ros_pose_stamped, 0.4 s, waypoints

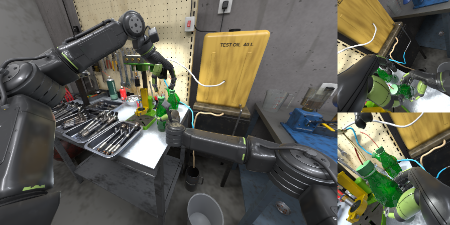R 565 259 102, 40 85 -34, 92 -40 7, 48, tips 14 12 124, 21 75 125, 4 75 125, -13 72 121, -28 72 109. L 527 231 261, 0 2 -100, -84 54 2, 56, tips 15 -12 124, 24 -82 126, 6 -83 125, -10 -41 64, -21 -39 58. Camera 107 37 393, 81 33 -48, 38 -93 0
right_pose: {position: {x: 0.5646, y: 0.2588, z: 0.1020}, orientation: {x: -0.673, y: -0.464, z: -0.495, w: 0.293}}
right_gripper: {position: 0.0483}
right_thumb: {thumb_x: 0.0140, thumb_y: 0.0120, thumb_z: 0.1243}
right_index: {index_x: 0.0211, index_y: 0.0754, index_z: 0.1251}
right_middle: {middle_x: 0.0040, middle_y: 0.0752, middle_z: 0.1246}
right_ring: {ring_x: -0.0127, ring_y: 0.0715, ring_z: 0.1213}
right_little: {little_x: -0.0276, little_y: 0.0723, little_z: 0.1091}
left_pose: {position: {x: 0.5273, y: 0.2308, z: 0.2608}, orientation: {x: -0.478, y: 0.878, z: 0.011, w: 0.004}}
left_gripper: {position: 0.0561}
left_thumb: {thumb_x: 0.0150, thumb_y: -0.0117, thumb_z: 0.1240}
left_index: {index_x: 0.0239, index_y: -0.0825, index_z: 0.1256}
left_middle: {middle_x: 0.0064, middle_y: -0.0831, middle_z: 0.1252}
left_ring: {ring_x: -0.0099, ring_y: -0.0410, ring_z: 0.0635}
left_little: {little_x: -0.0211, little_y: -0.0387, little_z: 0.0582}

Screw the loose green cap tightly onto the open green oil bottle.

right_pose: {position: {x: 0.5970, y: 0.2913, z: 0.1030}, orientation: {x: -0.673, y: -0.464, z: -0.496, w: 0.292}}
right_gripper: {position: 0.0331}
right_thumb: {thumb_x: 0.0146, thumb_y: 0.0477, thumb_z: 0.1153}
right_index: {index_x: 0.0205, index_y: 0.0571, index_z: 0.1211}
right_middle: {middle_x: 0.0043, middle_y: 0.0641, middle_z: 0.1222}
right_ring: {ring_x: -0.0121, ring_y: 0.0677, ring_z: 0.1205}
right_little: {little_x: -0.0275, little_y: 0.0727, little_z: 0.1091}
left_pose: {position: {x: 0.5153, y: 0.2184, z: 0.2813}, orientation: {x: -0.478, y: 0.878, z: 0.012, w: 0.004}}
left_thumb: {thumb_x: 0.0148, thumb_y: -0.0115, thumb_z: 0.1239}
left_index: {index_x: 0.0234, index_y: -0.0827, index_z: 0.1257}
left_middle: {middle_x: 0.0063, middle_y: -0.0824, middle_z: 0.1254}
left_ring: {ring_x: -0.0099, ring_y: -0.0410, ring_z: 0.0655}
left_little: {little_x: -0.0210, little_y: -0.0387, little_z: 0.0595}
